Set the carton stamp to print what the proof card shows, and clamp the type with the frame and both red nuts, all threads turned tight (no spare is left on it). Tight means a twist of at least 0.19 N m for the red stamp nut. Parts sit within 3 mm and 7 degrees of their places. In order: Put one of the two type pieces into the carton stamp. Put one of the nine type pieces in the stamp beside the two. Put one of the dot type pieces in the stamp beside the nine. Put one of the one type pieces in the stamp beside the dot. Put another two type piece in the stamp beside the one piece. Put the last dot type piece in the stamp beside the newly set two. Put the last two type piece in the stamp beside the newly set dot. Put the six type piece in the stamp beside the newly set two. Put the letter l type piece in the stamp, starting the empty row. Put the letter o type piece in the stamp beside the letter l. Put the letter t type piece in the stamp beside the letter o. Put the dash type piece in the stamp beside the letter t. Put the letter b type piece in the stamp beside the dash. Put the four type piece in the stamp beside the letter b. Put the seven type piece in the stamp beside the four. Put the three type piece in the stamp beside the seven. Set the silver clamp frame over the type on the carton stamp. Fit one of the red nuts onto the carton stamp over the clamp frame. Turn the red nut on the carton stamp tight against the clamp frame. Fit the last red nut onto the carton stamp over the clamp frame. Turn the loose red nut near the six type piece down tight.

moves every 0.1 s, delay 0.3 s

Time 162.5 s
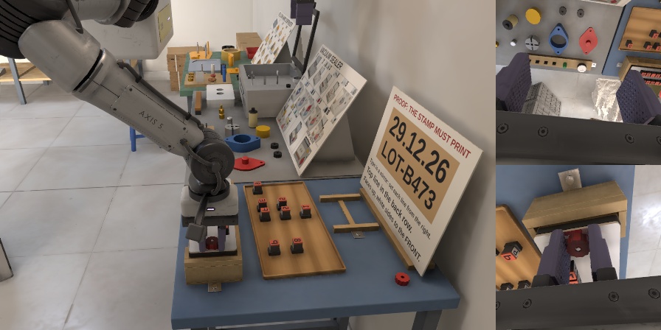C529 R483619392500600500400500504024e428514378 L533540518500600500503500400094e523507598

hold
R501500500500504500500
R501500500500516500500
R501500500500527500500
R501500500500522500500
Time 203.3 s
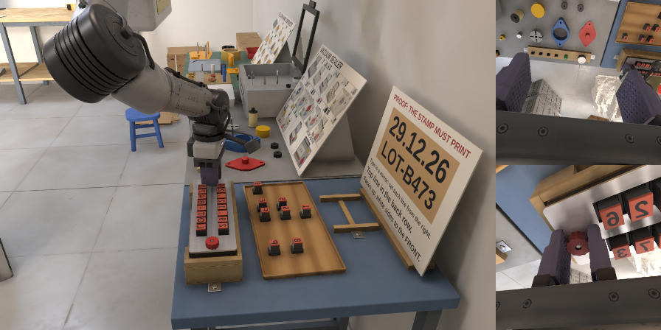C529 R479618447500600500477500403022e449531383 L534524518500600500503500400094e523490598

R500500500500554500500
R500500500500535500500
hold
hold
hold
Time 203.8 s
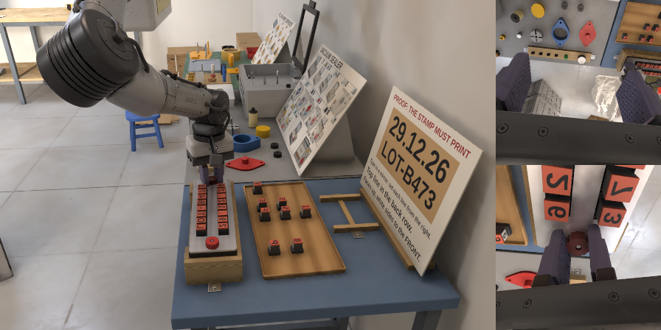C529 R479618447500600500405500470022e446532383 L534524518500600500503500400094e523490598

R500500500500500500510
R500500500500500500507
hold
hold
R500500500500487500500
R500500500500465500500
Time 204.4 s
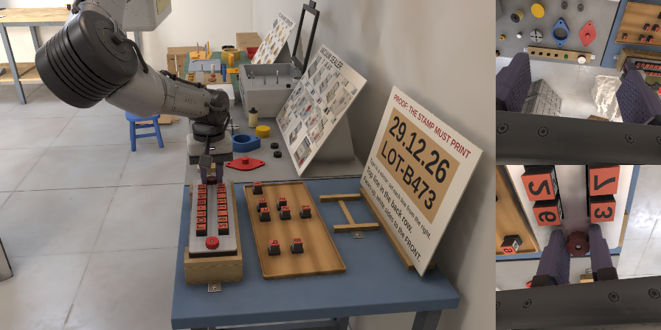C529 R479618447500600500402500481028e446532383 L534524518500600500503500400094e523490598

R500500500500449500500
R500500500500444500500e507496500
R500500500500443500500
R500499500500442500500
R499500500500442501500
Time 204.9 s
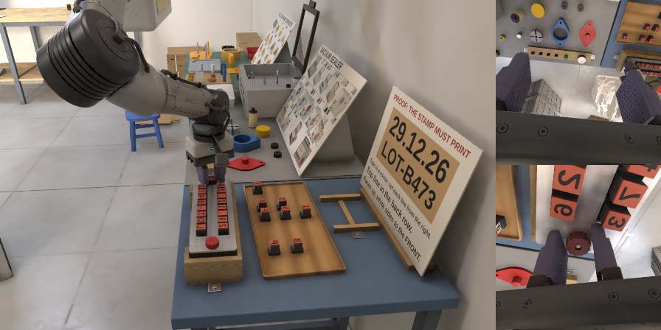C529 R479618447500600500419500442029e447532383 L534524518500600500503500400094e523490598

R500500500500443500500
R500500500500443500500
R500500500500442500500
R500500500500442500500
R500500500500442500500
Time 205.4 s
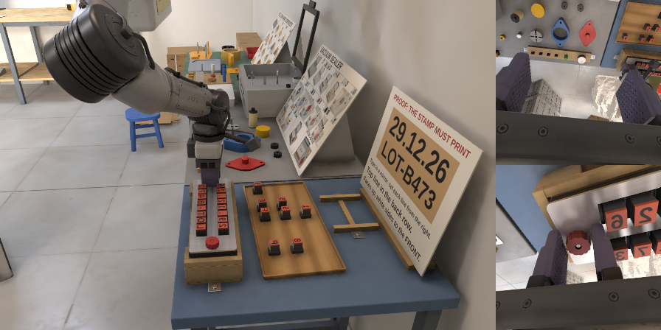C529 R478618448500600500509500400029e449530383 L534524518500600500503500400094e523490598

R500500500500443500500
R500500500500443500500e506496500
R500500500500442500500
R501500499500442500500
R500500500500443500500
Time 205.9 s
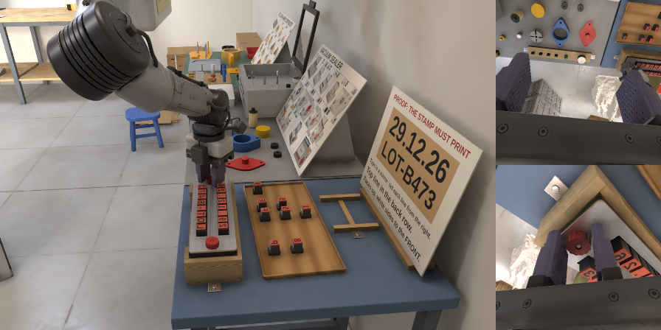C529 R478618448500600500591500458029e451529383 L534524518500600500503500400094e523490598

R500500500500443500500
R500500500500443500500
R500500500500443500500
R500500500500442500500
R500500500500442500500
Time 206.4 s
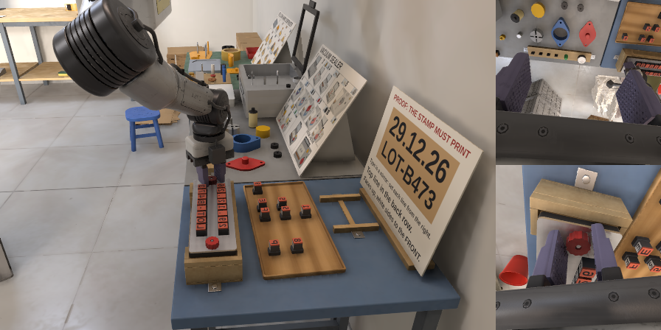C529 R479618448500600500582500557029e453528383 L533524518500600500503500400094e523490598

R500500500500443500500
R500500500500443500500e505496500
R500500500500455500500
R500500500500477500500
R500500500
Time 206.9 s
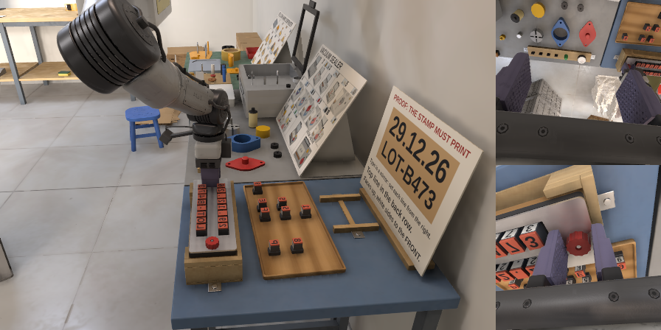C529 R479618447500600500492500600029e454527383 L534524518500600500503500400094e523490598

hold
hold
hold
R500500500500500500471
hold
hold
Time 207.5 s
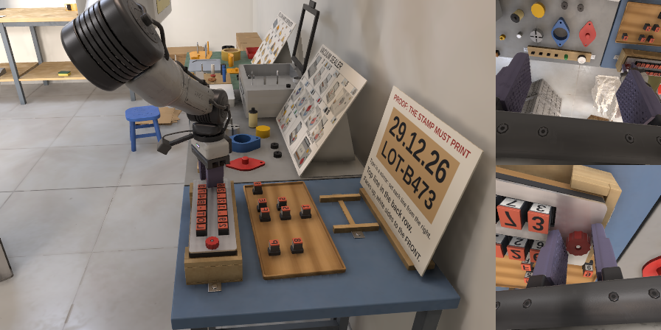C529 R479618447500600500453500588029e456526383 L534524518500600500503500400094e523490598

hold
hold
hold
R500500500500504500500
R500500500500522500500
R500500500500543500500
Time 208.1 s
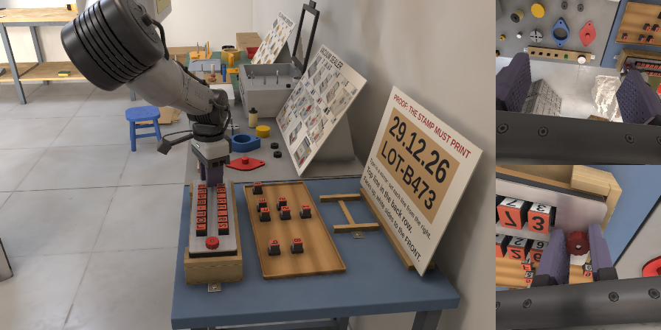C529 R479618447500600500452500588024e456526383 L534524518500600500503500400094e523490598

R500500500500553500500
R500500500500555500500
R500500500500556500500
R500500500500556500500
R500500500500556500500
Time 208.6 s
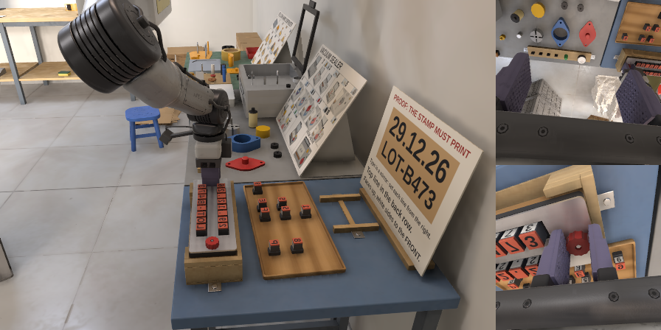C529 R479618447500600500511500599024e454527383 L534524518500600500503500400094e523490598

R500500500500556500500e500500500
R500500500500556500500
R500500500500556500500
R500500500500556500500
R500500500500555500500
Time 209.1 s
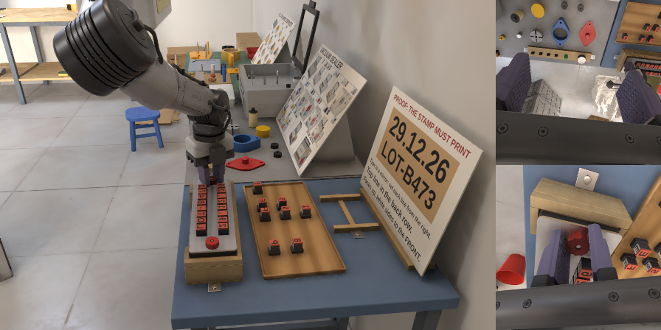C529 R479618447500600500591500542024e453528383 L534524518500600500503500400094e523490598

R500500500500555500500
R500500500500556500500
R500500500500556500500
R500500500500556500500
R500500500499556500500
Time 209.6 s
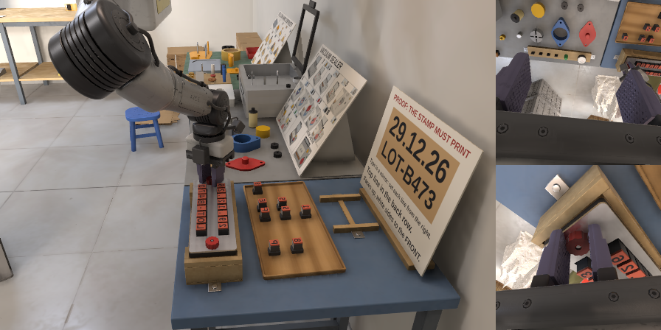C529 R479618447500600500584500446024e451529383 L534524518500600500503500400094e523490598

R500500500499556500500
R500500500500555500500
R500500500500555500500e499501500
R500500500500556500500
R500500500499556500500
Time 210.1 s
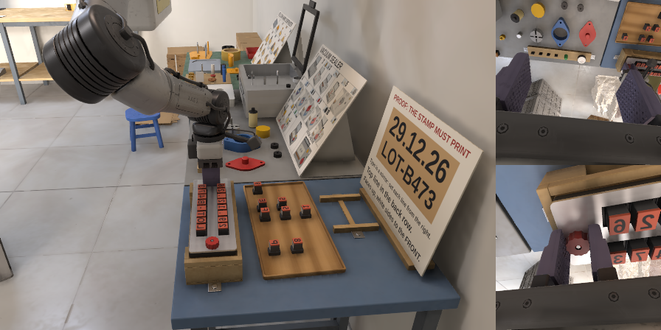C529 R479618447500600500498500400024e449531383 L534524518500600500503500400094e523490598

R500500500499556500500
R500500500500552500500
R500500500500533500500
R500500500500513500500
hold
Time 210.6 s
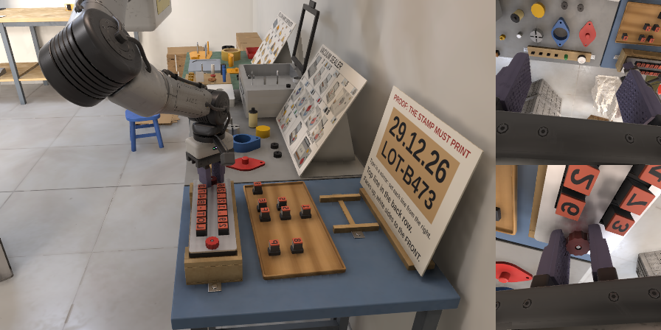C529 R479618447500600500414500448024e447532383 L534524518500600500503500400094e523490598

hold
R500500500500514500500
R500500500500526500500
R500500500500521500500
hold
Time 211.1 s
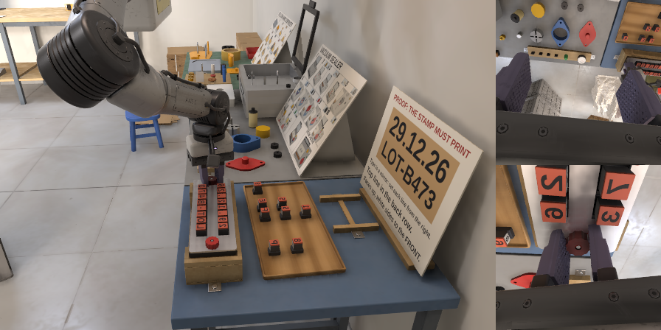C529 R479618447500600500405500468024e446532383 L534524518500600500503500400094e523490598

hold
hold
R500499500500500500510
R500499500500500500506
hold
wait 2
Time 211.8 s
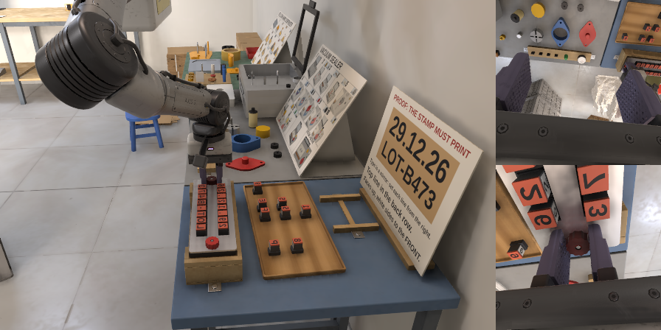C529 R479618447500600500400500492024e446533383 L534524518500600500503500400094e523490598

hold
R500501500500488500500
R500501500500465500500
R500500500500449500500
R500499500500443500500
R500500500500443500500e507495500
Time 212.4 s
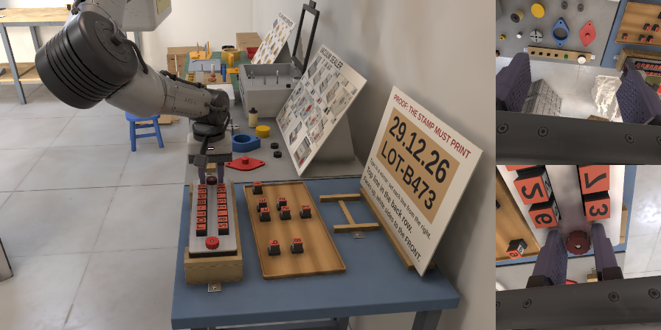C529 R479618447500600500401500486030e446533383 L534524518500600500503500400094e523490598

R500500500500442500500
R500500499500455500500
R499500500500477501500
hold
R500500500
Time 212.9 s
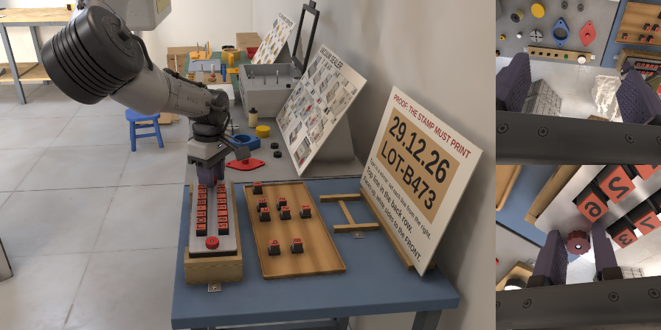C529 R479618448500600500458500409030e448531383 L534524518500600500503500400094e523490598

hold
hold
hold
hold
R500500499
hold
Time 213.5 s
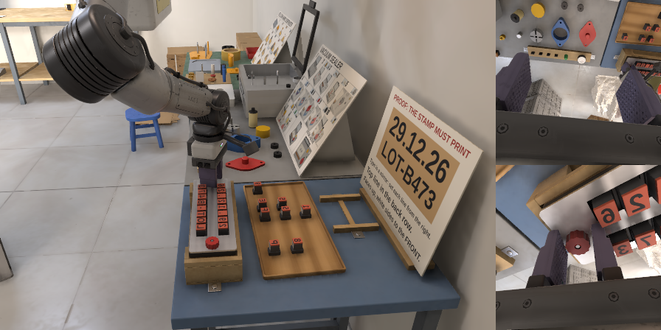C529 R478618447500600500477500403030e449531383 L534524518500600500503500400094e523490598

hold
hold
R500500500500500500470
hold
hold
R500500500
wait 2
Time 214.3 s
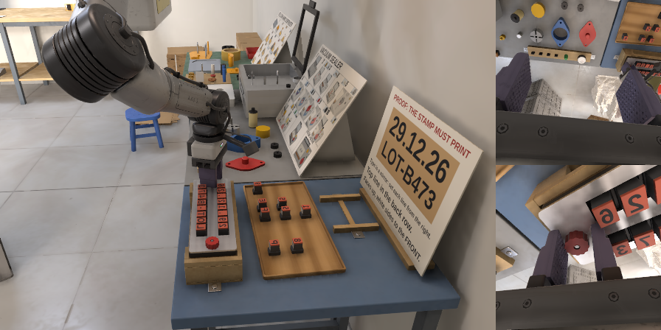C529 R478618447500600500477500403025e449530383 L534524518500600500503500400094e523490598

R500500500500512500500
R500500500500533500500
R500500500499549500500
R500500500499554500500
R500500500499543500500
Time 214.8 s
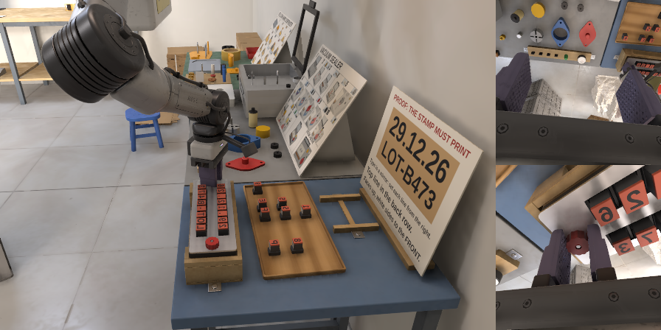C529 R478618447500600500465500406022e448530383 L534524518500600500503500400094e523490598

R500500500500522500500
hold
hold
R500500500500514500500
R500500500500526500500
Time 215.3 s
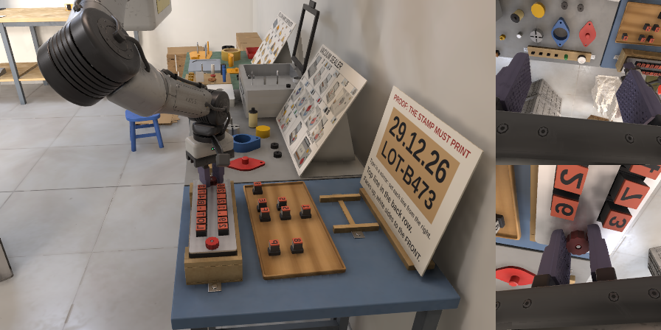C529 R478618447500600500414500449022e447532383 L534524518500600500503500400094e523490598

R500500500500521500500
hold
hold
hold
R500500500499500500510
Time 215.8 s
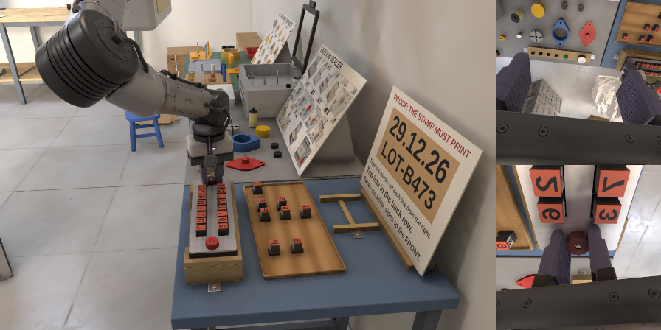C529 R479618447500600500404500473022e446532383 L534524518500600500503500400094e523490598

R500500500499500500507
R500500500500500500500
hold
hold
hold
R500500500500487500500
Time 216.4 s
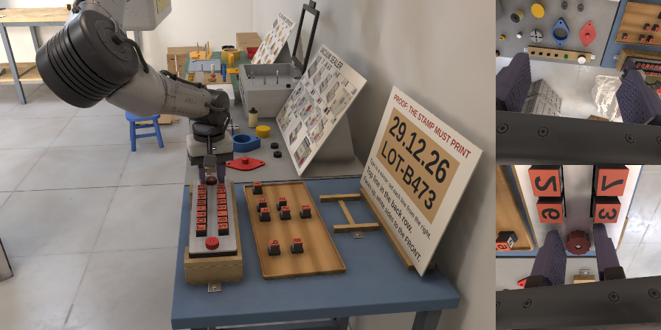C529 R479618447500600500404500473032e446532383 L534524518500600500503500400094e523490598

R500500500500465500500
R500500500500449500500
R500500500500444500500
R500500500500455500500e506496499
R500500500500477500500
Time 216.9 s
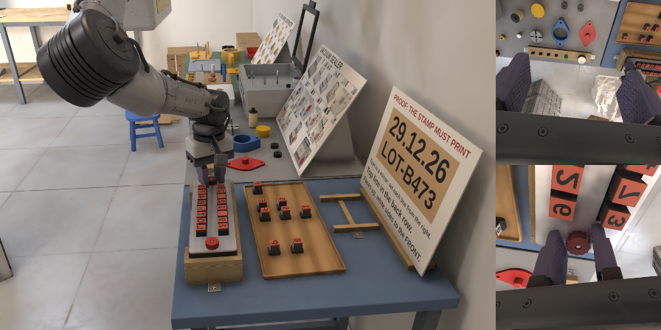C529 R479618447500600500417500444029e446532383 L534524518500600500503500400094e523490598

hold
hold
hold
R500500500500500500471
hold
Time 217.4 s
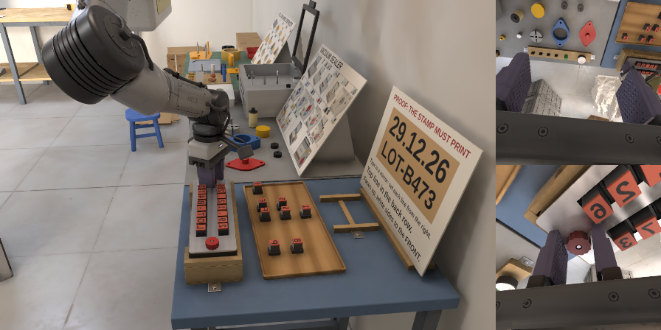C529 R479618447500600500456500410029e448531383 L534524518500600500503500400094e523490598

hold
hold
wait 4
R500500500500512500500
R500500500500533500500
R500500500500549500500
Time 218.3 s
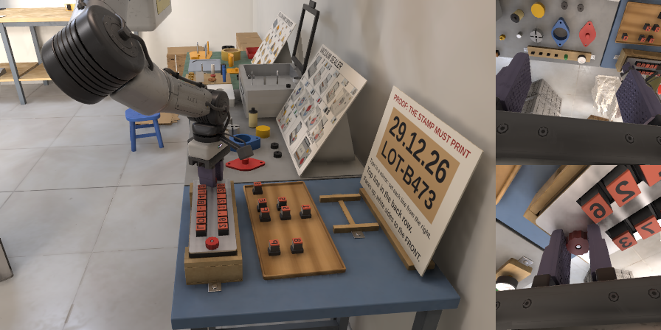C529 R478618447500600500456500410022e448531383 L534524518500600500503500400094e523490598

R500500500500554500500
R500500500500543500500
R500500500500522500500
hold
hold
